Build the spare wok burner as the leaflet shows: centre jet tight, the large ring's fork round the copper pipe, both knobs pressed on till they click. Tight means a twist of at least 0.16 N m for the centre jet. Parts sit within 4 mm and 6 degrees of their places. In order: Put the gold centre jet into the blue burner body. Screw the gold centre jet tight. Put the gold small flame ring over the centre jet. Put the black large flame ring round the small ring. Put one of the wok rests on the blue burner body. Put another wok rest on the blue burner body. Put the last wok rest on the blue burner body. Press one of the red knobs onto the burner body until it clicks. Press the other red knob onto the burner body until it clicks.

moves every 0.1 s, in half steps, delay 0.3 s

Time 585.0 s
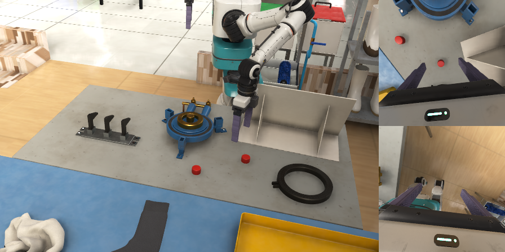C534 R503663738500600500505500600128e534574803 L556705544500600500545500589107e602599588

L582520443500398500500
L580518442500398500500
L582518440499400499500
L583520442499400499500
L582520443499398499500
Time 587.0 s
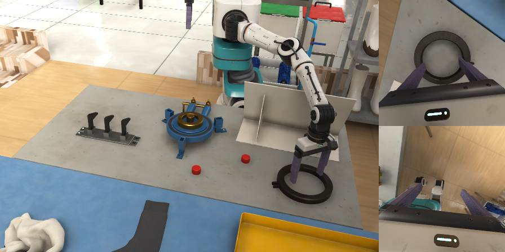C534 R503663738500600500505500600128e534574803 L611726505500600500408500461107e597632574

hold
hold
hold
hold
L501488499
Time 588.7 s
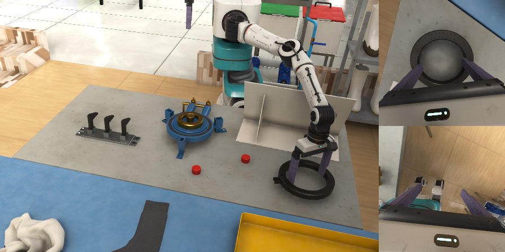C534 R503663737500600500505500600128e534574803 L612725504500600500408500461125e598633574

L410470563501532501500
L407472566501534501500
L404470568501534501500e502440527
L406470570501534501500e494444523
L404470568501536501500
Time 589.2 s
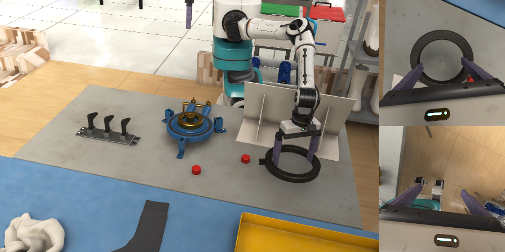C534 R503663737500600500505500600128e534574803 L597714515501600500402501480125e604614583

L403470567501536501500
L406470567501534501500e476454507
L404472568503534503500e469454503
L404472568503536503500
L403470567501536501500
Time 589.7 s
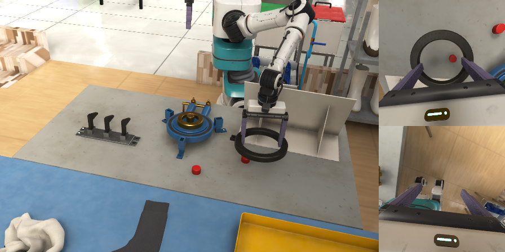C534 R503663737500600500505500600128e534574803 L570707534502600499401502514125e602599588

L404470566501534501500
L404472568501534501500
L404472568501534501500
L403472567501536501500
L404476566501536501500
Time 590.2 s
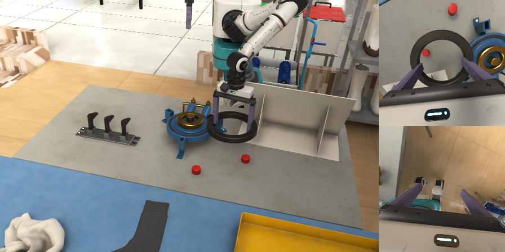C534 R503663737500600500505500600128e534574803 L544701553502600500411502546125e593590587

L407484566501534501500
L411510561501534501500
L420540556503534503500
L449536537503522503500
L480510514
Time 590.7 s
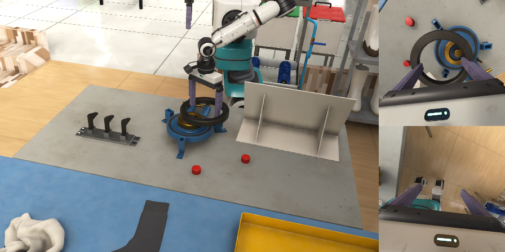C534 R503663737500600500505500600128e534574803 L518696571503600499432502573125e580590579

L499492501500502503500
hold
hold
L497506497
L497518497503498500500
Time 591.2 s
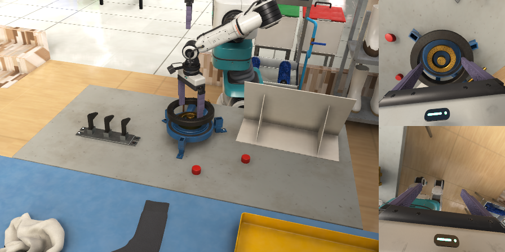C534 R503663737500600500505500600128e534574803 L507703579502600500446501584125e569597571

L499524499
L500524500
L500522500
L499522501
L500520500
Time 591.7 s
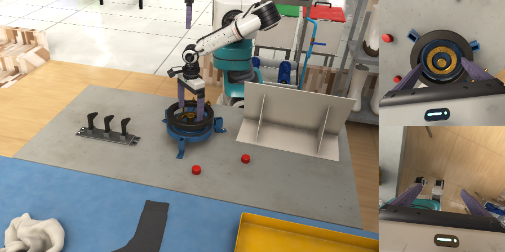C534 R503663737500600500505500600128e534574803 L506707579502600501445500584125e567598569

L500516500
L500512500
L499510501
L499508501
L500508500
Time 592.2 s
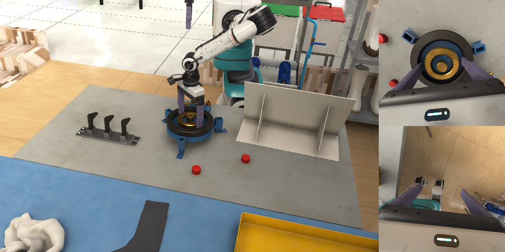C534 R503663737500600500505500600128e534574803 L506715579502600501445500584125e564602567

hold
hold
L500502500500500500493
hold
hold
L500502500500500500504
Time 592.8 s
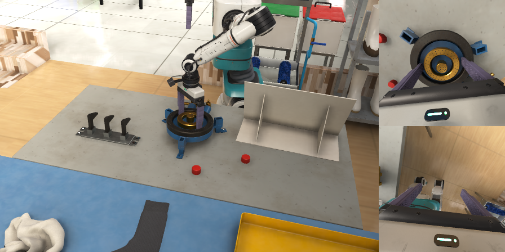C534 R503663738500600500505500600128e534574803 L506716579502600501445500584125e563602567

hold
hold
hold
hold
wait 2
L497468500500502500500
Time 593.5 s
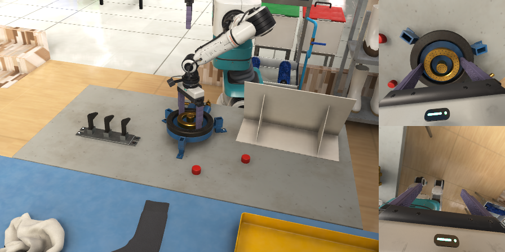C534 R503663738500600500505500600128e534574803 L506716579502600501445500584119e563602567

L490440499500508500500
L472444497500530500500
L448466493500554500460
L426486489500574500460
L414496488500586500460
L409498489499592501500
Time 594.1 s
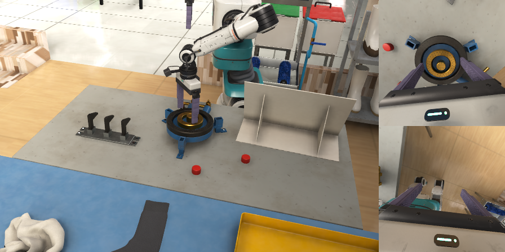C534 R503663738500600500505500600128e534574803 L500705578501600501466500594119e564602567

L408498491499592501460
L409498489499592501461
L408500488499592501500
L408500488497592503500e421618515
L408498488496592501500e417592527
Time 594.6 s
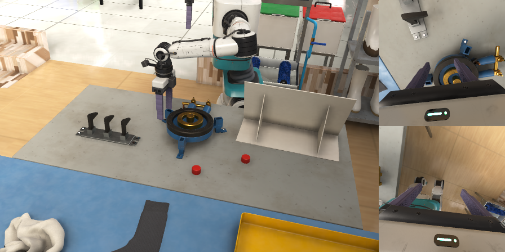C534 R503663738500600500505500600128e534574803 L475704575501600500549499587079e547628560

L407496489496592501500
L407498489496592501500
L408498488496592501500
L414496488496586501500
L445496490494554503500
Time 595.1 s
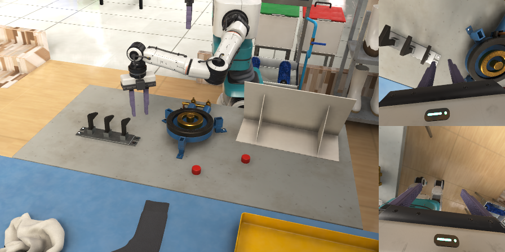C534 R503663738500600500505500600128e534574803 L450704572501600500599499517040e523651568

L480498494
L496498496497502503500
hold
L499500499
L501506499
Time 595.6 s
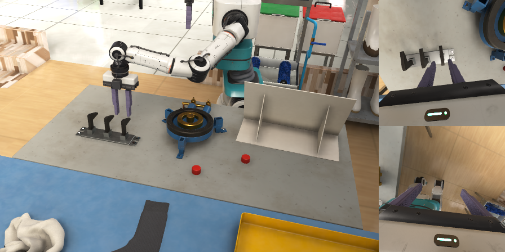C534 R503663738500600500505500600128e534574803 L438703571500600498597500475040e511652575

L503528497499500501500
L501554496496502501500
L500560497
L500552500499500501500
L501530499
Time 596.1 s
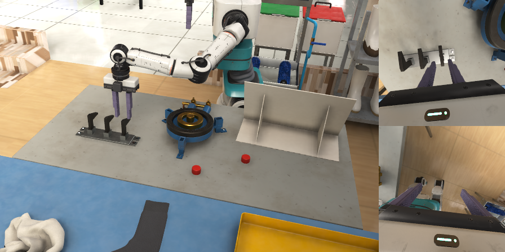C534 R503663738500600500505500600128e534574803 L438708570499600497597500475040e512653574

L501510499
hold
L500500500500500500460
hold
hold
hold
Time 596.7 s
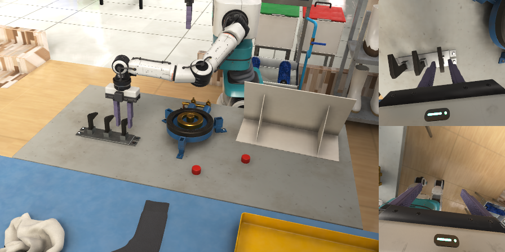C534 R503663738500600500505500600128e534574803 L438717570499600495597500475040e514656574

hold
hold
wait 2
L500466500
L500432500
L504420499
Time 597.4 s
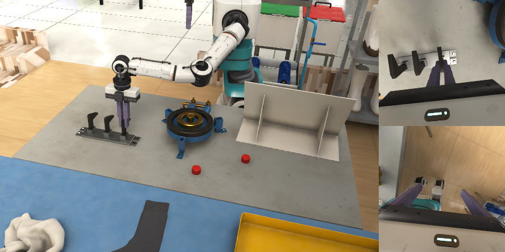C534 R503663738500600500505500600128e534574803 L438717570499600495597500475011e514656574

L514426497
L532442490
L554460480
L576480471
L595492467503500500500
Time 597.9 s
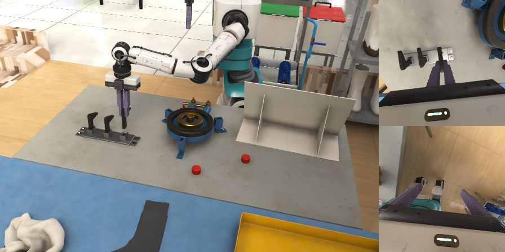C534 R503663738500600500505500600128e534574803 L441700569498600495597500475011e516651571

L604498465
L607500463503500497500
L607502463e607372488
L609502464e599372508
L610500463503500500500e589394521
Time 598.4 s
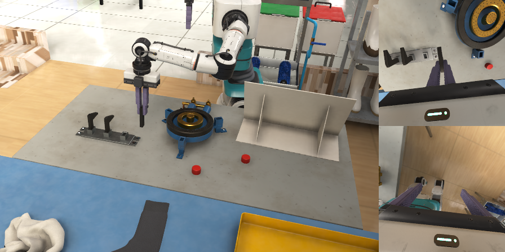C534 R503663737500600500505500600128e534574803 L462697562498600495597501475011e537640562

L603500464504500499500
L562500477
L521500493
hold
hold
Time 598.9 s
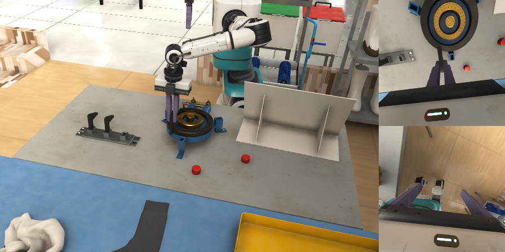C534 R503663738500600500505500600128e534574803 L493697551499600498597501475011e565609565

L514504494
L525510489
L524512490
L516512496
L507514499
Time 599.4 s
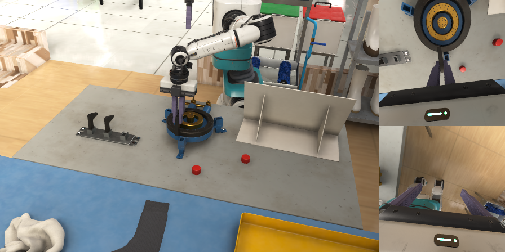C534 R503663738500600500505500600128e534574803 L495698550500600498597500475011e566608565

L501514499
hold
hold
hold
L499516499
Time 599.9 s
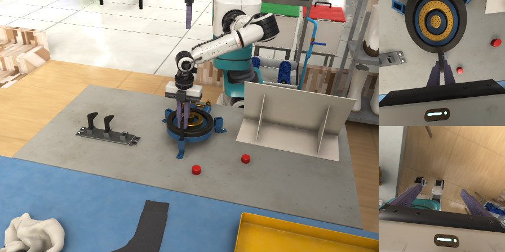C534 R503663738500600500505500600128e534574803 L499702549500600498597500475011e567607565

L499532499
L499532499
L499522499
L499510499
hold
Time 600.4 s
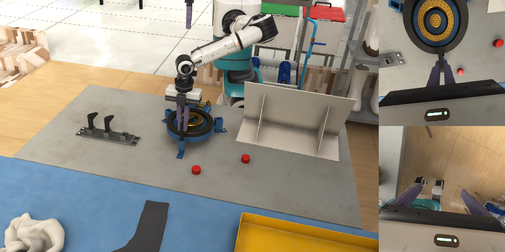C534 R503663738500600500505500600128e534574803 L499706549500600498597500475011e566609565

hold
L500500500500500500500
hold
hold
hold
L500498500
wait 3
L500498500500500500518
L500500500
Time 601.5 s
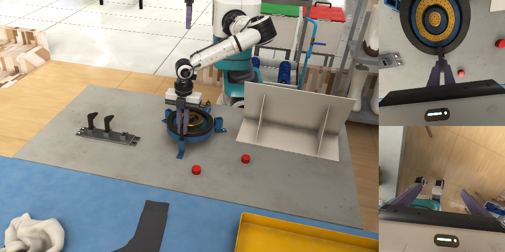C534 R503663738500600500505500600128e534574803 L498709549500600498597500475011e565609564

hold
hold
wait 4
L497466500499496501500
L489434503499486501500
L465438513500460500500
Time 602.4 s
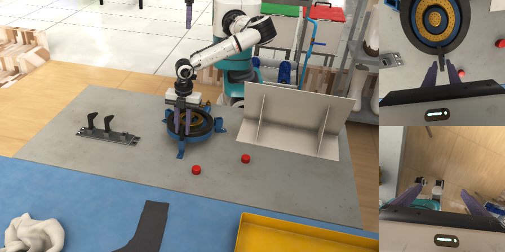C534 R503663738500600500505500600128e534574803 L498709549500600498597500475029e565609564

L438458520501432501510
L418474526501410501500
L411480530501400501500
L408484530500396503500
L408486530500396503500
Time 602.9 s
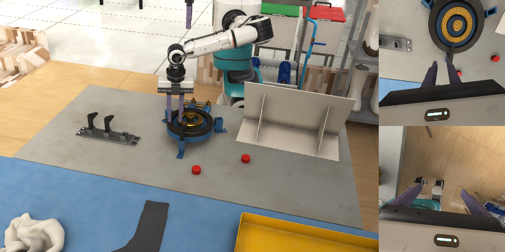C534 R503663738500600500505500600128e534574803 L488696552499600498599501514030e563609564

L410492529500396503500
L410500529499394504500e391628527
L408506530499394504500e391578539
L407508532497396503500e401540543
L408516530499396501500e410520546
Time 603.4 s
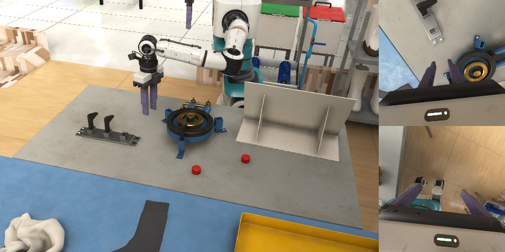C534 R503663737500600500505500600128e534574803 L464692560499600498542502591039e540638561

L410522529499396504500e417510547
L408526527497396506500
L408528527497396506500
L407532529499396507500
L415530526499404507500
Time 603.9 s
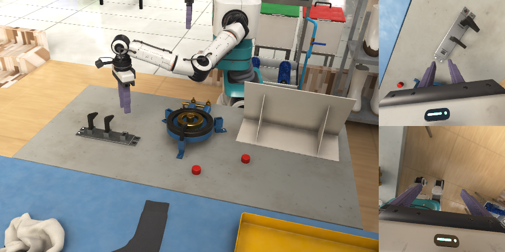C534 R503663738500600500505500600128e534574803 L439697569500600498446502584039e513650573

L448516516499442504500
L480504503497480503500
hold
hold
hold
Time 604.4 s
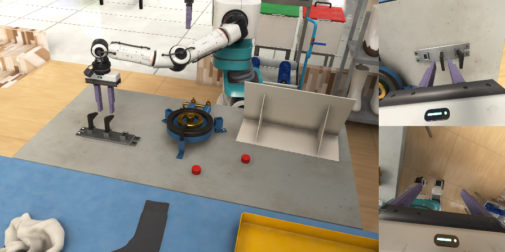C534 R503663738500600500505500600128e534574803 L420703576500600497403501523039e492649591

hold
L499500499
hold
L497498500
hold
L500500500
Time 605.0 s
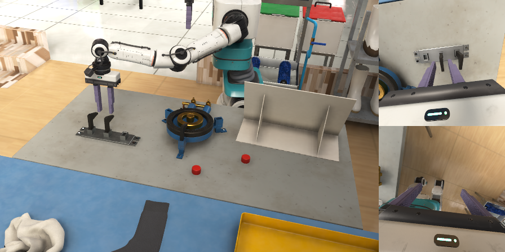C534 R503663738500600500505500600128e534574803 L419703575499600496403500523039e492649591

hold
L503516500
L506546500500504500500
L506562500
L503562500
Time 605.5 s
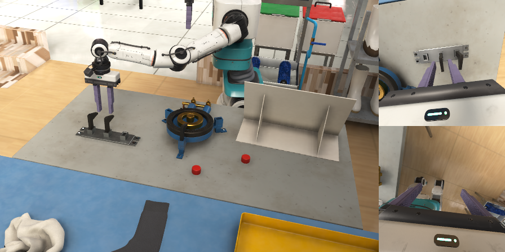C534 R503663738500600500505500600128e534574803 L419703575499600496403500523039e492649592

L500544503
hold
L500502500
L501500499500500500461
hold
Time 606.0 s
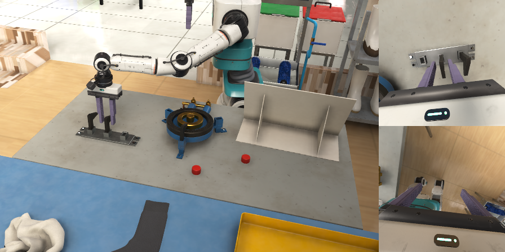C534 R503663738500600500505500600128e534574803 L420717575499600496403500525039e494656592

hold
hold
hold
hold
hold
hold
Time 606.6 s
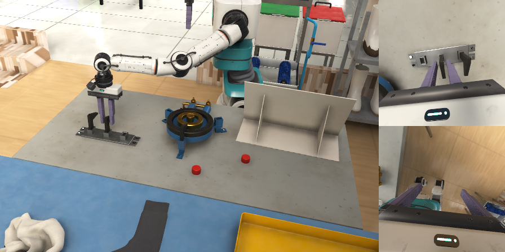C534 R503663738500600500505500600128e534574803 L420717575499600496403500525011e494656592

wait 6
L501464501
L503430500500502500500
L507416501501506499500
L513424507501514499500
L528442514500530500500e524490467
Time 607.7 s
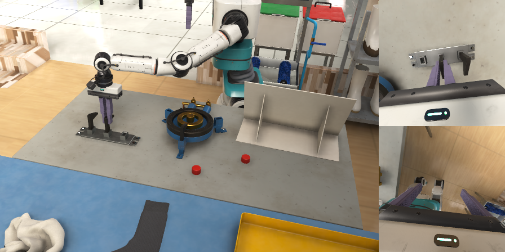C534 R503663737500600500505500600128e534574803 L420715575499600496403500525011e494655591

L548462520501550499500
L567482527503570497500e559508446
L578494532501586496500e575494436
L588502536501594496500e580484436
L592504538503596494500e579482446
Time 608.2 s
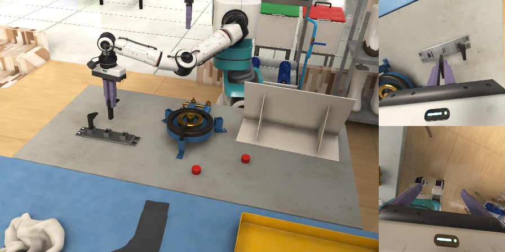C534 R503663738500600500505500600128e534574803 L427697578499600497412500547011e500651584

L594504539503596494500
L591502539503596497500
L589502538503596497500
L589502538501596496500
L591502539503596497500
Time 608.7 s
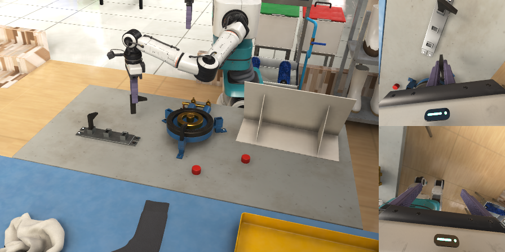C534 R503663738500600500505500600128e534574803 L453697588499600498489502599011e525646566

L585502536503590497500
L551500522503556497500
L517500508
hold
L500500500500500500500
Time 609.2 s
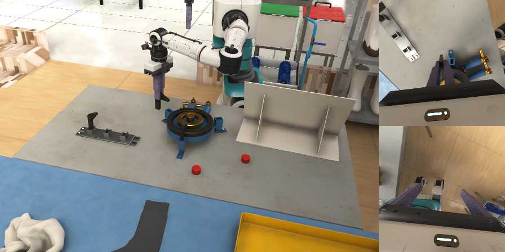C534 R503663738500600500505500600128e534574803 L476697598499600499568501573011e542635561

L500498500
L501498501
L513502504
L527506507
L533506507
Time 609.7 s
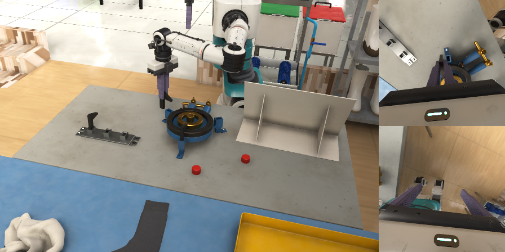C534 R503663738500600500505500600128e534574803 L477698598500600500570500571011e542635561

L531506505
L521510504500500500500
L511512503
L504512501
L501512499
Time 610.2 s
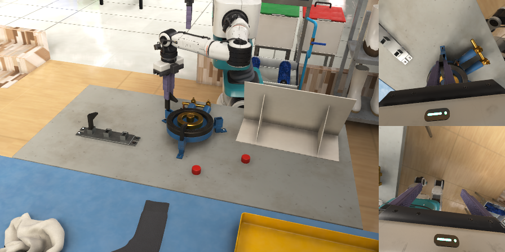C534 R503663738500600500505500600128e534574803 L484700600500600500570500571011e548628560

hold
L500500500
hold
hold
L500516500
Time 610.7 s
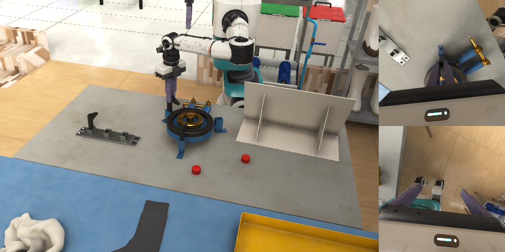C534 R503663738500600500505500600128e534574803 L485703600500600500570500571011e549628560

L500532500
L500530500
L500520500
L500510500
hold
hold
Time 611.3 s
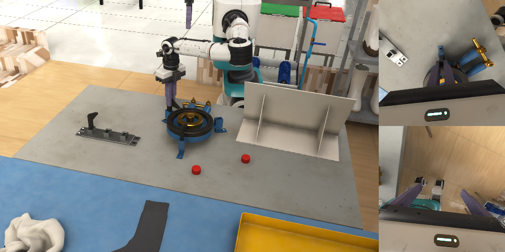C534 R503663738500600500505500600128e534574803 L485708600500600500570500571011e548629560

L500498500
hold
hold
hold
L500500500500500500518
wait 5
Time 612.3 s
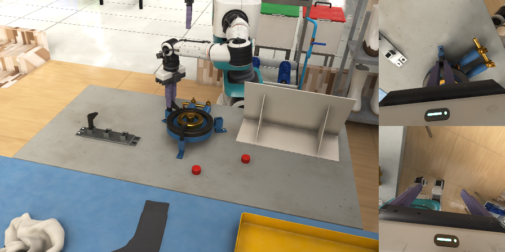C534 R503663738500600500505500600128e534574803 L485709600500600500570500571017e548629560

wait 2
L500466500
L494432500499502501500
L473418493494514503500
L448424485489526503510
L418456478484534501500
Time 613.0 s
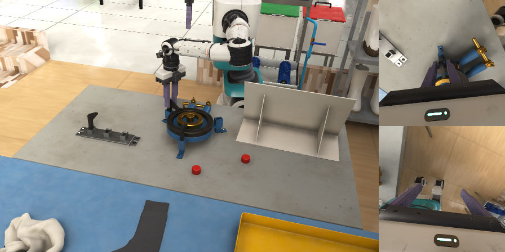C534 R503663738500600500505500600128e534574803 L485704600499600500570500571029e548628560

L397492474482538499500
L387512472480538497500e393568540
L382518471479540499500e405534542
L381520470477540500500e413522546
L380520468477540500500e415518551
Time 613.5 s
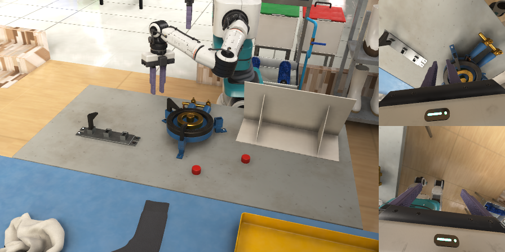C534 R503663738500600500505500600128e534574803 L468691595497599490586508551029e532643563

L378520470477540497500e421508554
L380520471476540496500
L380520471476538496500
L382520471477538494500
L395518472480534494500
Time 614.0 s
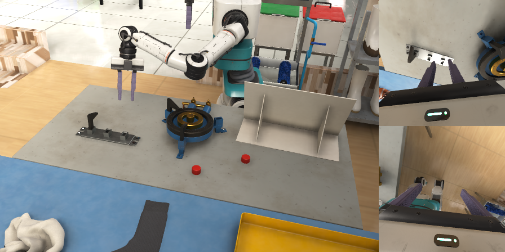C534 R503663738500600500505500600128e534574803 L436696587494596474598510515039e507650577

L408514476482530496500
L422510479483524497500
L455506489487514499500
L484502496494506500500
hold
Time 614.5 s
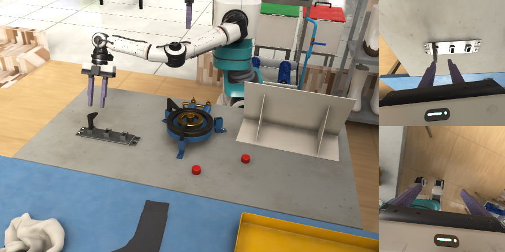C534 R503663738500600500505500600128e534574803 L406701580490591460598502481039e487646598

hold
L501522499499502501500
L504542496
L504550496
L501546499
